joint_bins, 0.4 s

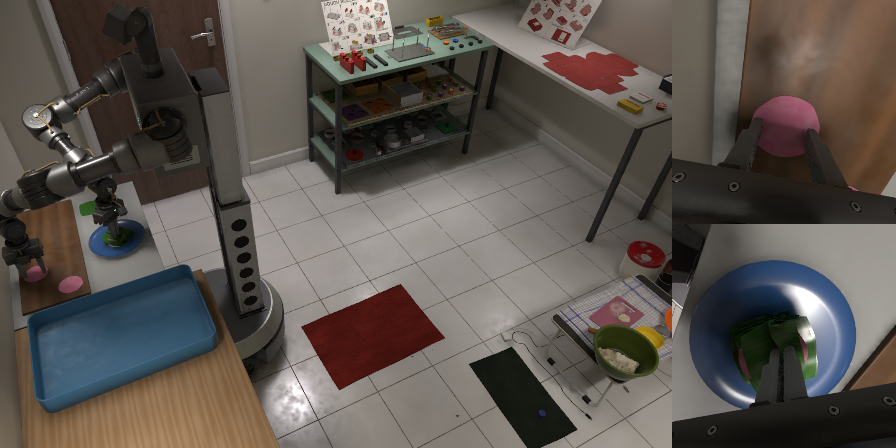R joints 78 -11 -120 107 -65 -24 71, 319 33 42, 7 7 -100, 70 70 10, 3. L joints 81 0 -124 55 -56 11 62, 596 99 27, 0 0 -100, -100 -2 0, 47. Torso joints 845. Base. Camera 185 1646 1376, -31 -67 -67, -91 42 1

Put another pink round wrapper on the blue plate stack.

127 124 129 113 124 149 120 14 127 127 127 125 129 129 127 110 128 128 128 128
